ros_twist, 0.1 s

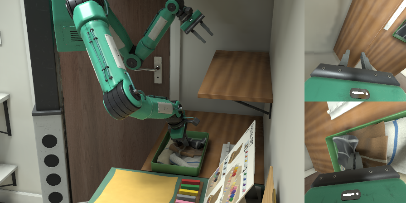R 461 -200 847, 38 31 -87, -33 -83 -44, 4. L 605 52 1244, 68 -26 -69, -72 -6 -69, 36. Base. Camera 113 -1744 1629, 12 93 -35, 99 -13 -1

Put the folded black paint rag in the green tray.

right_twist: {linear: {x: -0.003, y: 0.002, z: -0.005}, angular: {x: 0.00, y: 0.00, z: 0.00}}
right_gripper: {position: 0.030}
left_twist: {linear: {x: 0.000, y: 0.000, z: 0.000}, angular: {x: 0.00, y: 0.00, z: 0.00}}
left_gripper: {position: 0.036}
cmd_vel: {linear: {x: 0.000, y: 0.000}, angular: {z: 0.00}}
